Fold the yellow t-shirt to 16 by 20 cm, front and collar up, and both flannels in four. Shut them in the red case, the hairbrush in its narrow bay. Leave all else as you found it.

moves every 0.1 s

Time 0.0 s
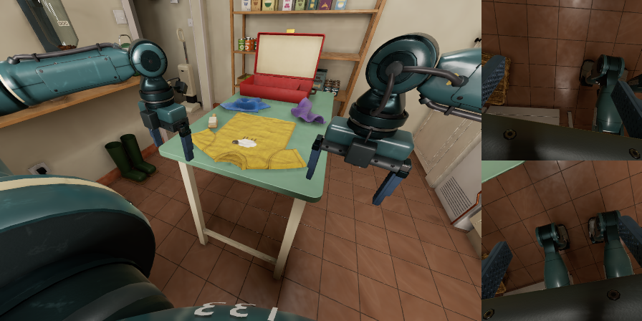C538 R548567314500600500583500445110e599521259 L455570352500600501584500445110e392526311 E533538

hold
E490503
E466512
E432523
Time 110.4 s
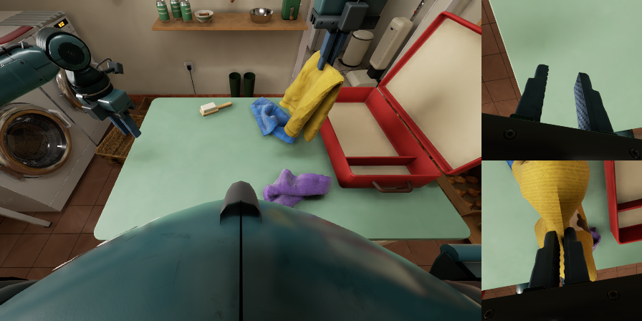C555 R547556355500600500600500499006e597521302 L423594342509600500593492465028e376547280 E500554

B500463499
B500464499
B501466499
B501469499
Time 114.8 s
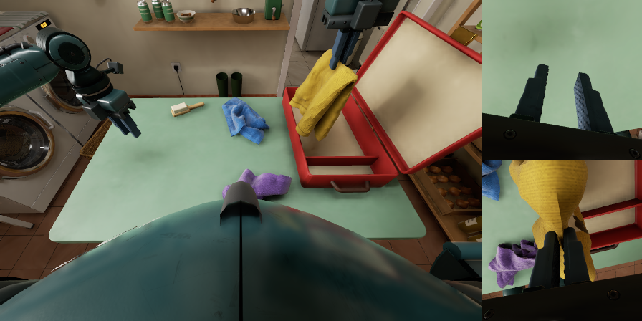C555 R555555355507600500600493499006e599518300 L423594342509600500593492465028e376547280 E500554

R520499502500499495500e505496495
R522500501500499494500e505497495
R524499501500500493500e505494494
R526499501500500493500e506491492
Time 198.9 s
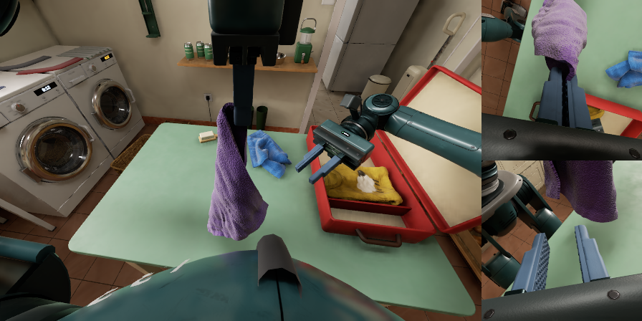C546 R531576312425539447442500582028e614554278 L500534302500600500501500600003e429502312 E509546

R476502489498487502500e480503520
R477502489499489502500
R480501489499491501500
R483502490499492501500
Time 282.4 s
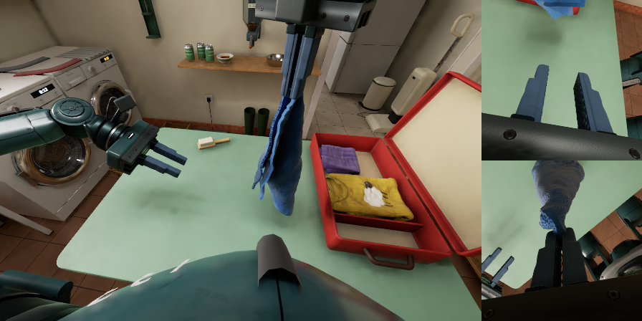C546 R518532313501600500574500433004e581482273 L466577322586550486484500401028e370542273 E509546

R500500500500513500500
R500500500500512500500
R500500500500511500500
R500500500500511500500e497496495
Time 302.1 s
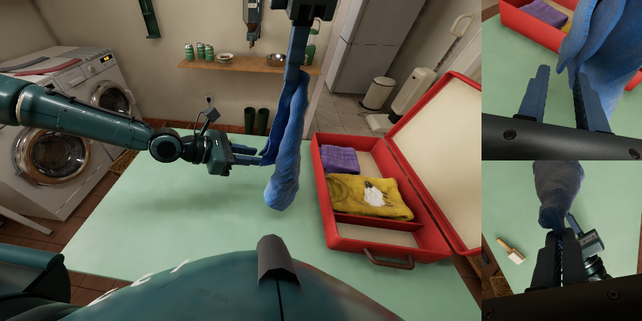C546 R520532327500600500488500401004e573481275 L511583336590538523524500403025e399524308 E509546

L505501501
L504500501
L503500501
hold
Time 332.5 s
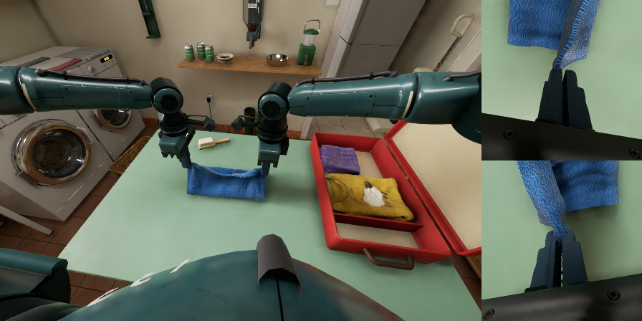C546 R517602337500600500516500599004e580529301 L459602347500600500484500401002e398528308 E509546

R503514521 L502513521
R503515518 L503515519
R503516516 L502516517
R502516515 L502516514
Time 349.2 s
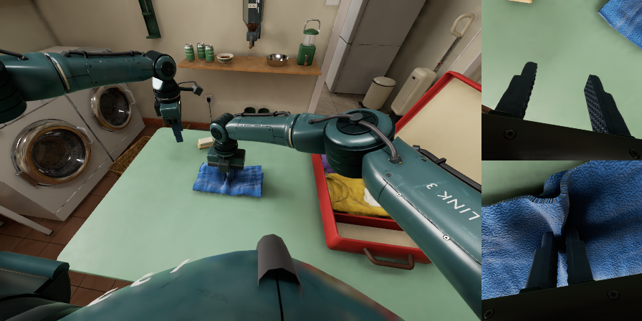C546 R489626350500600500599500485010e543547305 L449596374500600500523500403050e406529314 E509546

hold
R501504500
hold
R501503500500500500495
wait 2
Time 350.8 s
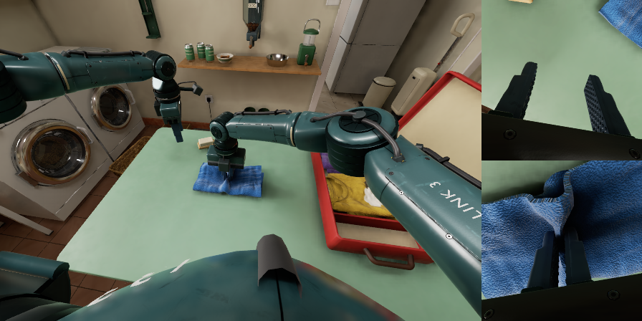C546 R489625350500600500599500485008e544546305 L449596374501600500523499403050e406529314 E509546

R500488500
R500486501499501500500
R500485500
R501484500
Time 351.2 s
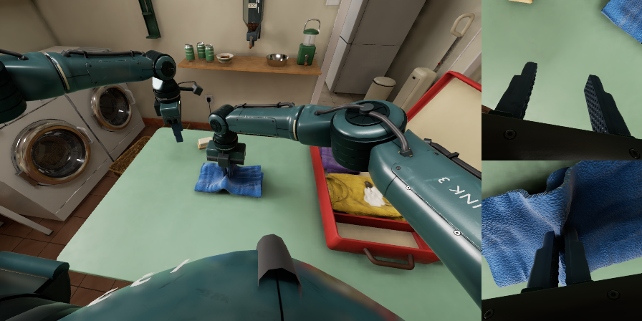C546 R489621350500600499599500484008e545543305 L449596374501600500523499403050e406529314 E509546

R501482500
R500480500
R500479500 L500500500
R501477500e502483500
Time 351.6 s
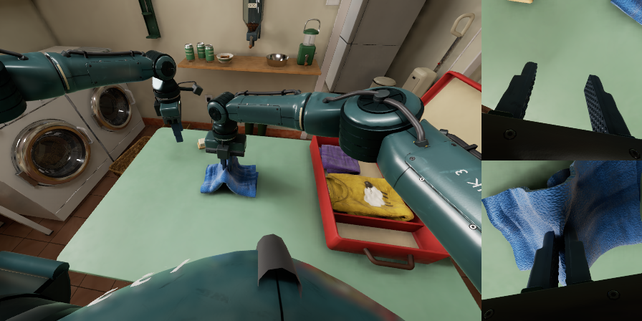C546 R489611350500600499599500484008e547539305 L449596374501600500523499403050e406529314 E509546

R502475501
R502473502
R503473502
R505471503
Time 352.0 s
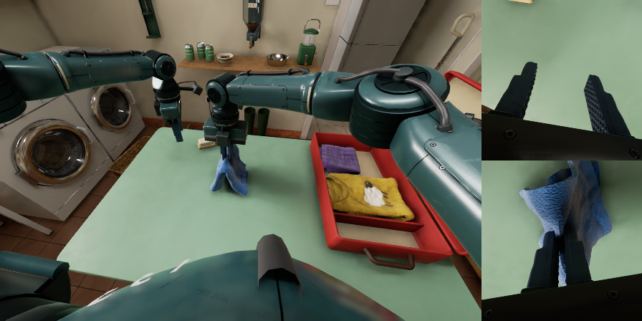C546 R490600350500600499599500484008e548532305 L449596374501600500523499403050e406529314 E509546

R508470504
R512470506
R516472508
R519477510
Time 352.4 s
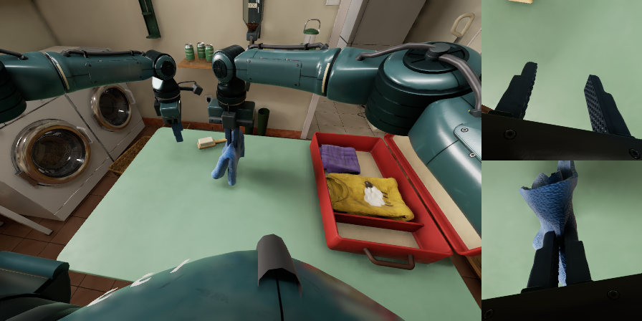C546 R495588353500600499599500484008e552526305 L449596374501600500523499403050e406529314 E509546

R521483511e511490498
R524487513
R527488515
R529490517
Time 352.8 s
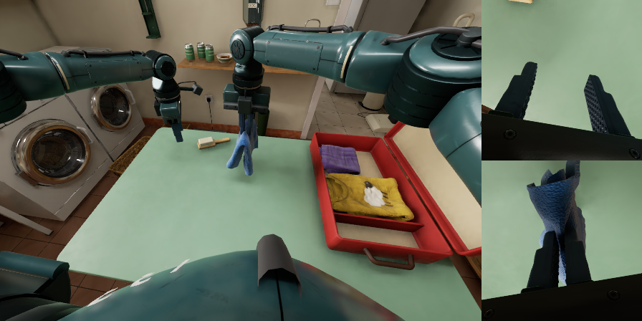C546 R505581358500600499599500484008e557523304 L449596374501600500523499403050e406529314 E509546

R529493517
R528497515
R526498514
R525499513
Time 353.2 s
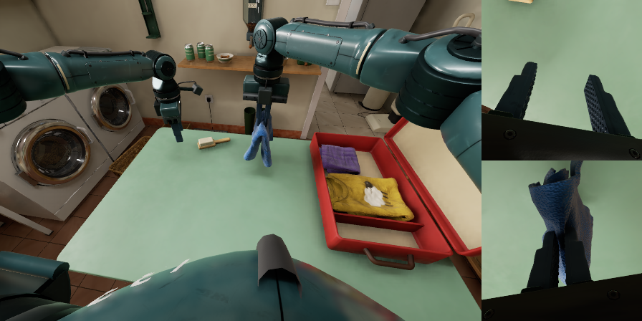C546 R516579364500600499599500484008e561524304 L449596374501600500523499403050e406529314 E509546

R523500511
R521501510
R520500509501500499500e504498500
R518500508
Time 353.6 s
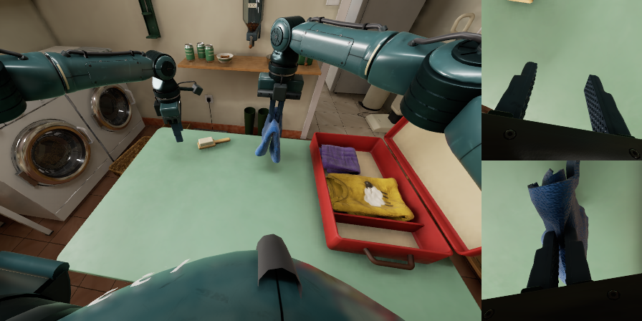C546 R526579369500600499599500484008e563525304 L448596374500600500523499403050e406529314 E509546

R517499508
R516501507
R514501506
R513500505
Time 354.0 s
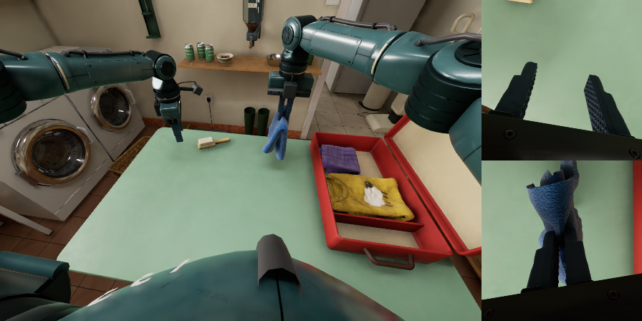C546 R532579371500600500599500484008e564525304 L448596374500600500523499403050e406529314 E509546

R512499505
R512500505
R510500504
R506500502
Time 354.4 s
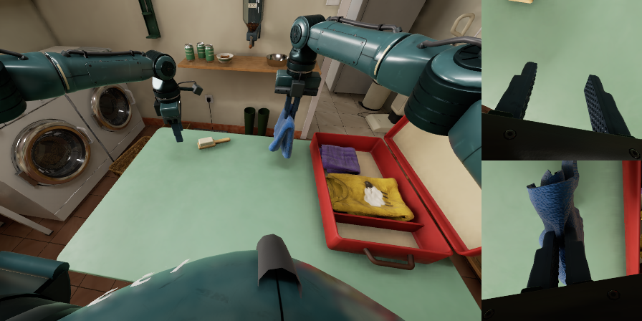C546 R537579374500600500599500484008e565526304 L449596374500600500523499403050e406529314 E509546

hold
R500500500
hold
hold
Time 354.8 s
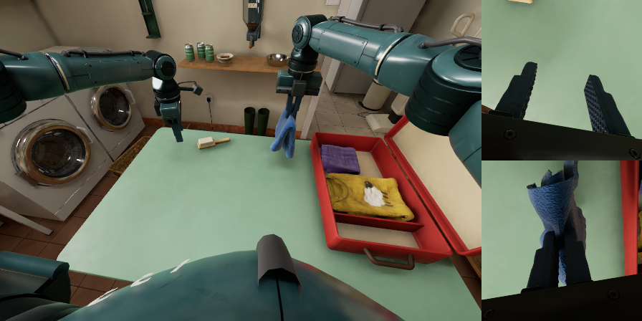C546 R538579374500600500599500484008e565526304 L449596374500600500523499403050e406529314 E509546

hold
hold
hold
hold
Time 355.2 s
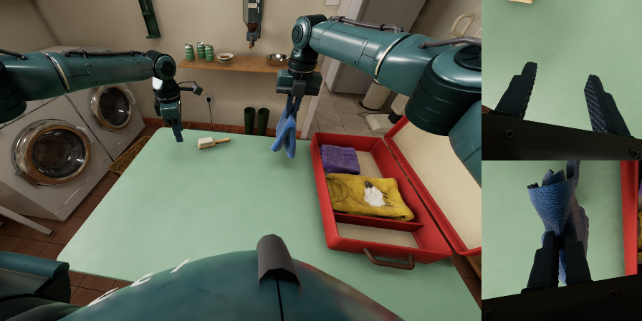C546 R538579374500600500599500484008e565526304 L449596374500600500523499403050e406529314 E509546

hold
hold
hold
hold
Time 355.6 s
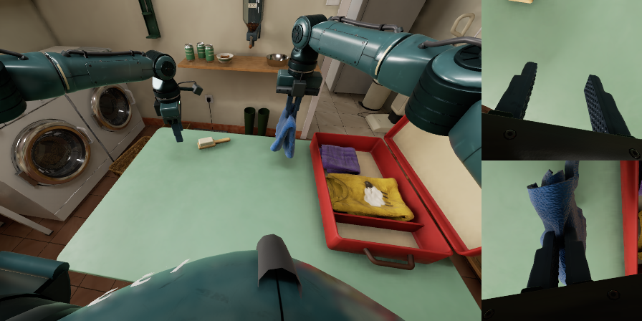C546 R538579374500600500599500484008e565526304 L449596374500600500523499403050e406529314 E509546

hold
hold
hold
hold
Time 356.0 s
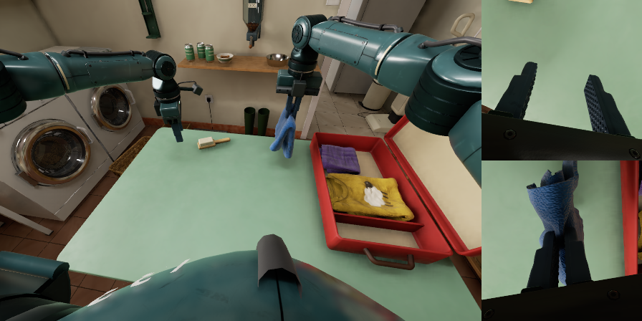C546 R538579374500600500599500484008e565526304 L449596374500600500523499403050e406529314 E509546

hold
hold
hold
hold
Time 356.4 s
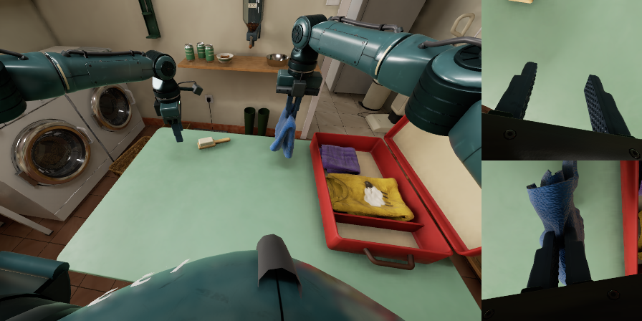C546 R538579374500600500599500484008e565526304 L449596374500600500523499403050e406529314 E509546

hold
hold
hold
R504500501
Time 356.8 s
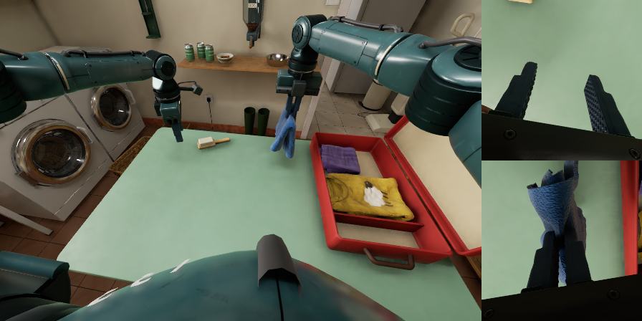C546 R538579374500600500599500484008e565526304 L449596374500600500523499403050e406529314 E509546

R507501502
R509501502
R508501501
R509502501
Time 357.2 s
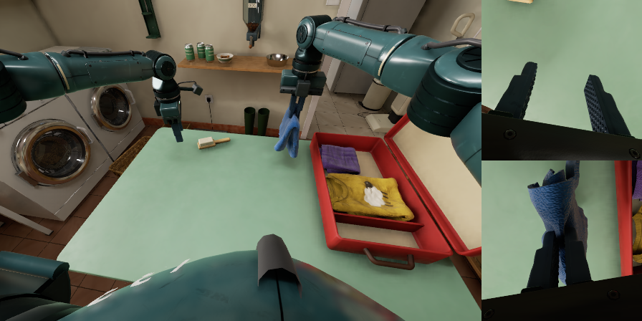C546 R541579375500600500599500484008e566527304 L449596374500600500523499403050e406529314 E509546

R510503502
R510503502
R510503502
R511504501
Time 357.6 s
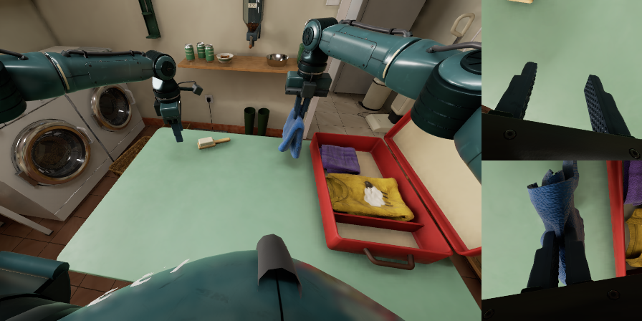C546 R545581375500600500599500484008e568528304 L449596374501600500523499403050e406529314 E509546

R511505501
R512506501
R512508501
R512511500
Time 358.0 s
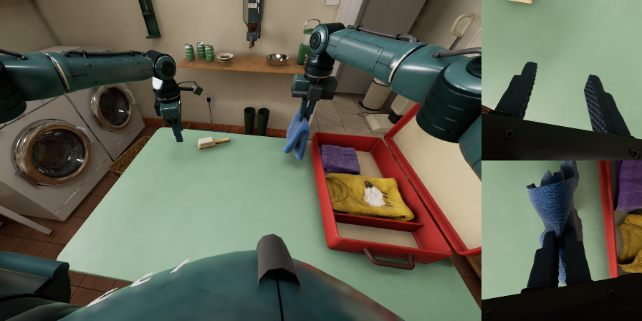C546 R550583376500600500599500484008e571529304 L449596374501600500523499403050e406529314 E509546

R512513500
R514511499
R515509498e511500498
R518506498
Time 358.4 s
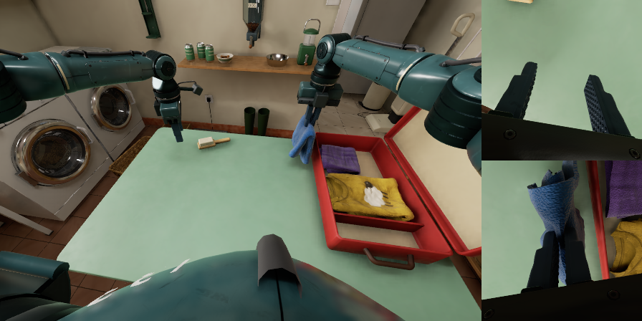C546 R555588375500600500599500484008e575531303 L449596374501600500523499403050e406529314 E509546

R520504498
R522503497
R522503496
R522504496
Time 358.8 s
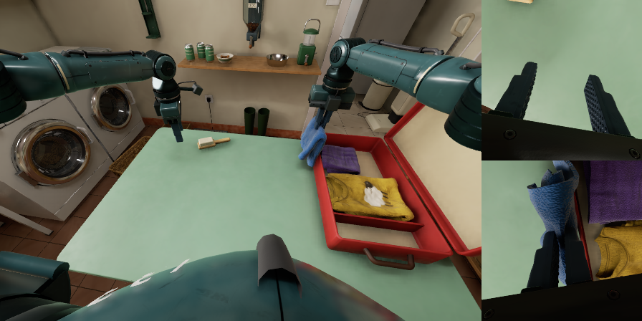C546 R565590374500600500599500484008e582531301 L448596374501600500523499403050e406529314 E509546

R522506496
R521508497
R521510497
R521512497
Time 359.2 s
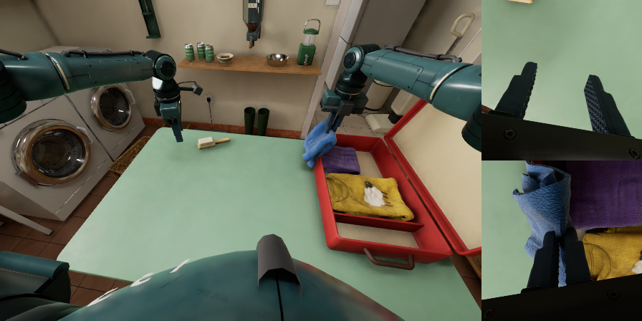C546 R573593373500600500599500484008e587533299 L449596374501600500523499403050e406529314 E509546

R520513497
R519513497e508503497
R518513497
R518513497
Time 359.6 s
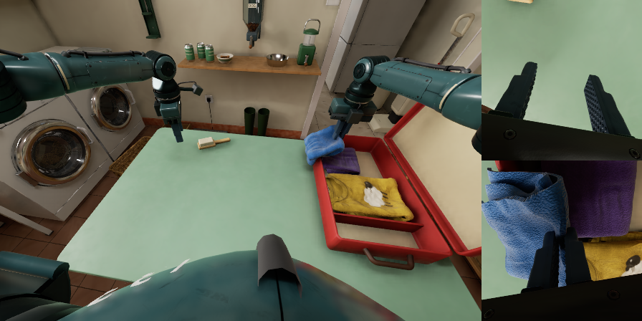C546 R582599371500600500599500484008e591535297 L449596374501600500523499403050e406529314 E509546

R517513497
R516512498
R516511498
R515511497
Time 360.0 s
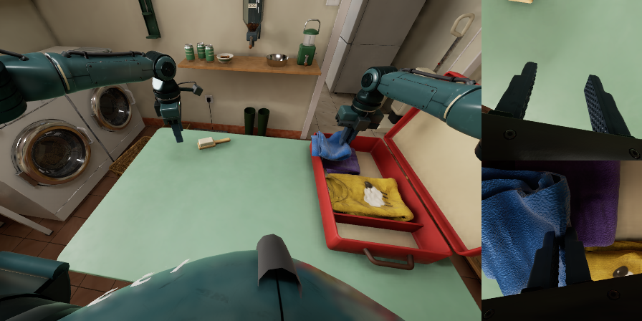C546 R588604370500600500599500484008e594538296 L448596374500600500523499403050e406529314 E509546

R514510498
R514509498
R513508498
R512508498
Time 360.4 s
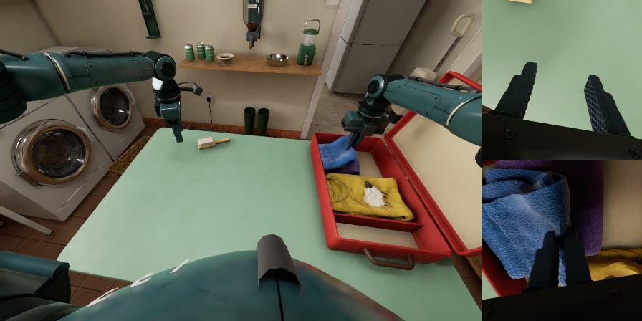C546 R595608369500600500599500484008e595541295 L449596374500600500523499403050e406529314 E509546

R511508498
R510507498
R509507498
R508506499
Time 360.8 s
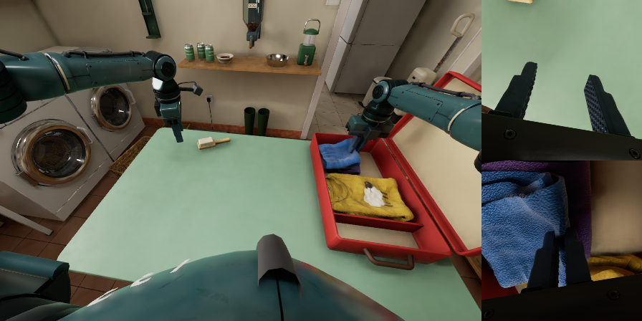C546 R599611369500600500599500484008e596543295 L449596374500600500523499403050e406529314 E509546

R508506499
R507506499
R506506499
R506506499
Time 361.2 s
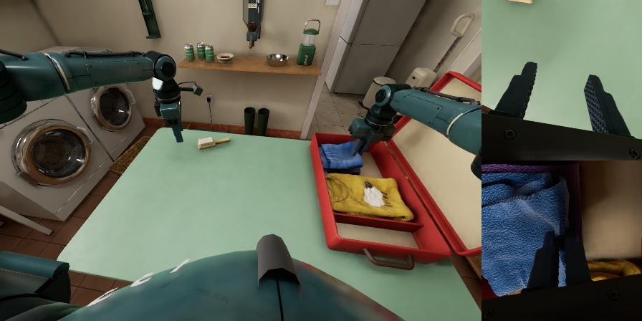C546 R602614368500600500599500484008e596545295 L449596374500600500523499403050e406529314 E509546

R505505499
R504503500
R502501500
hold
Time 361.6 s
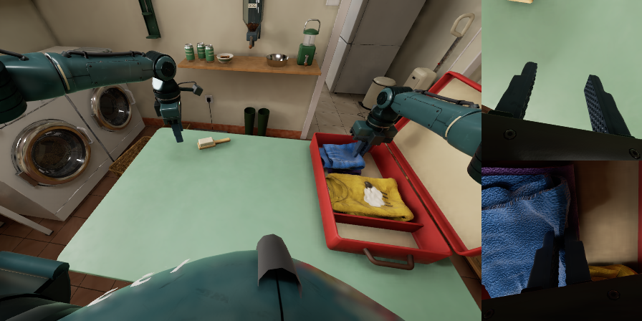C546 R603615368499600500599501484008e596546295 L449596374500600500523499403050e406529314 E509546

hold
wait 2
R500500500500500500504
hold
R500500500500500500505
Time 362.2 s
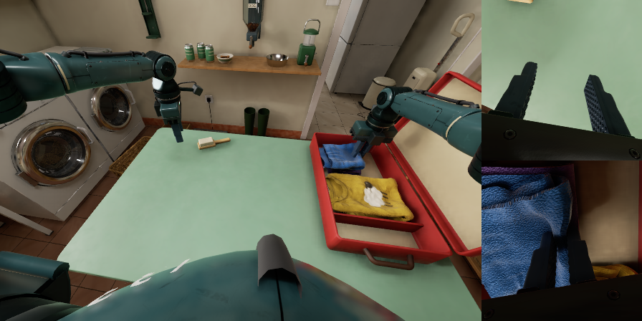C546 R603615368500600500599500484017e596546295 L449596374500600500523499403050e406529314 E509546

hold
R500501500500500500506
hold
hold
hold
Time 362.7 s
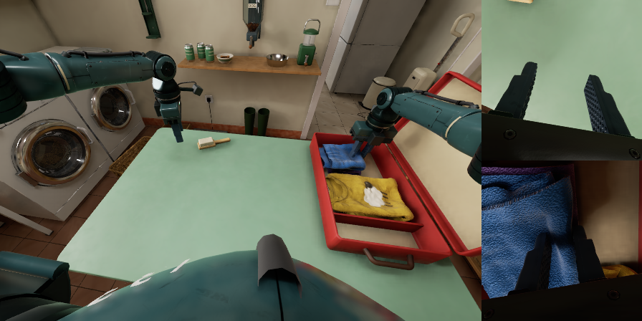C546 R603616368500600500599500484023e596546295 L449596374500600500523499403050e406529314 E509546

R500495500
R500490500
R501486500500500499503
R500484500
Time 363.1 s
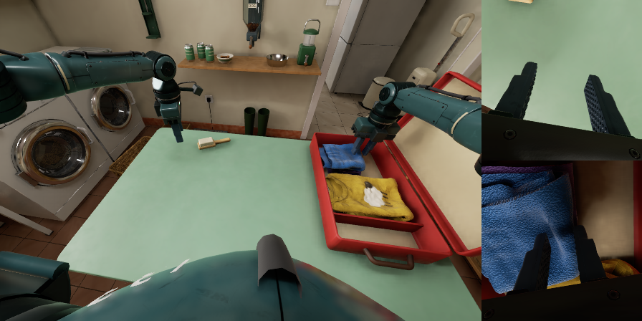C546 R603612368500600500599500484025e597544294 L449596374500600500523499403050e406529314 E509546

R500481499e504486499
R499478499
R497474498
R496473497500500500504
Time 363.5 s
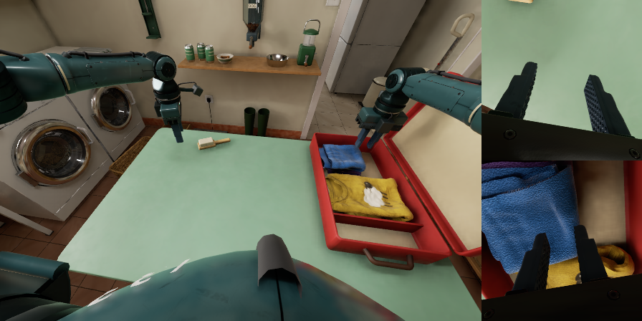C546 R603602367501600500599499484030e599538293 L448597374500600500523499403050e406529314 E509546

R495472496
R494473495
R494475494
R493478493500500500503
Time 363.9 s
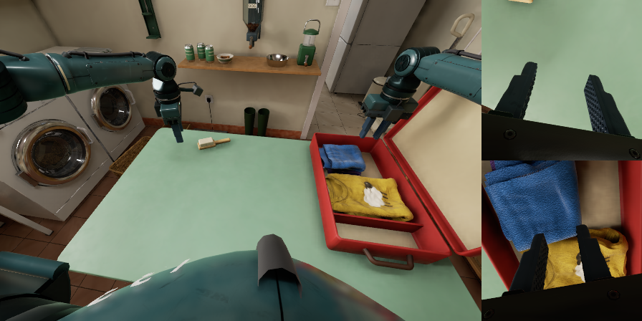C546 R600591365501600500599499484033e602532290 L449596374500600500523499403050e406529314 E509546

R493482493e505486494
R494485493
R495488494
R496490495
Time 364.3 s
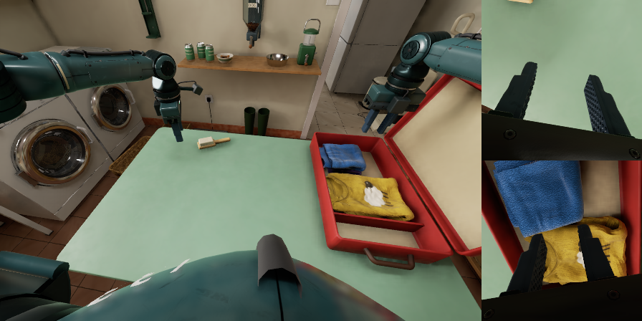C546 R598584362501600500599499484033e605527288 L449596374501600500523499403050e406529314 E509546

hold
hold
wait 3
E492497
E468490
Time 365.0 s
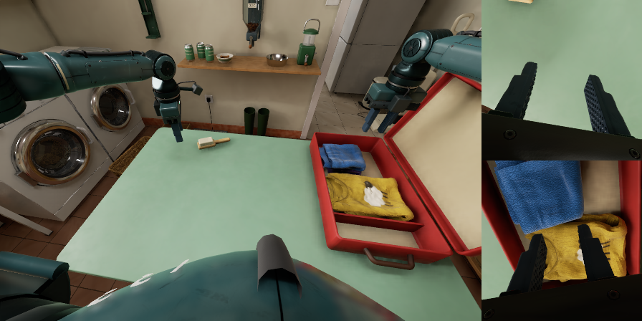C546 R597583362501600500599499485033e605526288 L448596374500600500523499403050e406529313 E508546

E435480
R500499500 E405472
E391468
E397469
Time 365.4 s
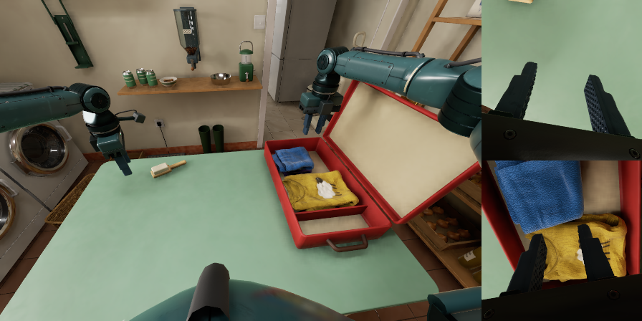C540 R550585386501600500598499517033e581528318 L405598349501600500553499415050e385531278 E489540

E424477
hold
hold
hold
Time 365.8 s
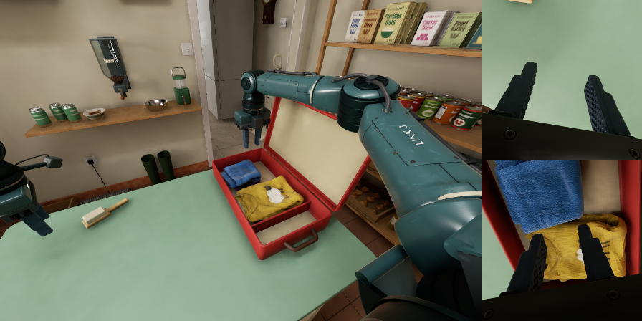C536 R509586393501600500591499542033e556529335 L378599321501600500573499432050e377532247 E475536

hold
hold
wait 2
R500496499500497500500 L500501503501499500500
R501492498499494500503 L501501506
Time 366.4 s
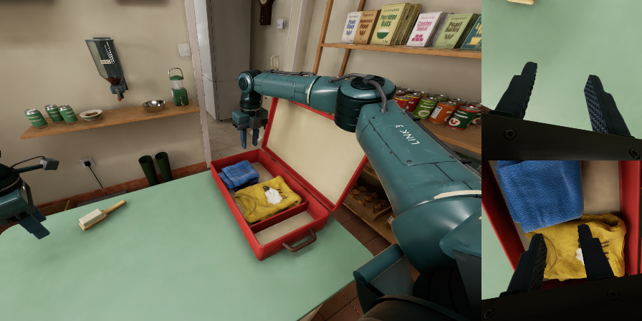C536 R507585393501600500589499545033e556529336 L377599321501600501574500433050e377532246 E474535

R502490497499493500500 L501502507501500500500
R502490497500492500504 L502502508502500500500
R502489496500491500500 L501502508
R503487496500491500505 L501503509502499500497
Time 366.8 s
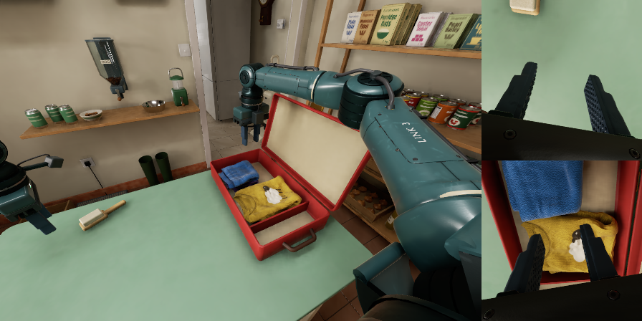C536 R508581392501600500583500556038e557527335 L378600324501600503574501433050e378533248 E474535

R503485496500490500500 L501504510
R504484496500488500500 L502504511502499499500
R504483495500487500500 L502503512503499499500
R504482494500486500505 L502504513503499500497
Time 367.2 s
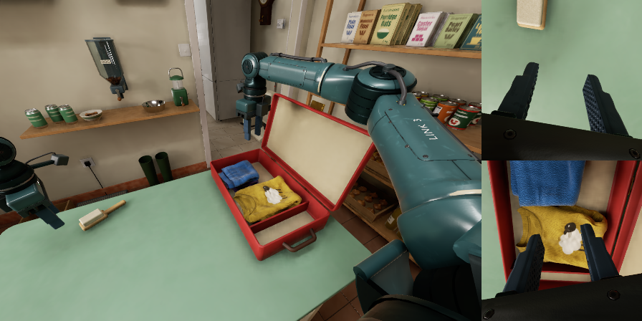C536 R510574389500600500572500570043e560525334 L378602329502600506575503434044e379535251 E474535

R504480493499485500500 L502505514503499500500
R505479493499484500503e506489496 L503505515503499499500
R505478493500482500500e507488495 L502505515503499499500
R506478492500481500500 L503506516503499499497
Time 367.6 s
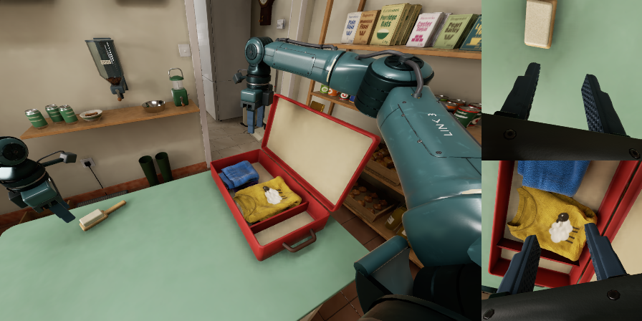C536 R512566387500600500555500583046e563521333 L379604334503600510576504435044e381537255 E474535

R507478492500481500500 L502507516504499500500
R507477492500481500505 L503507516504499500500
R507477491500481500500 L503507515503499499500
R507478491500481500503 L503507516503499499497
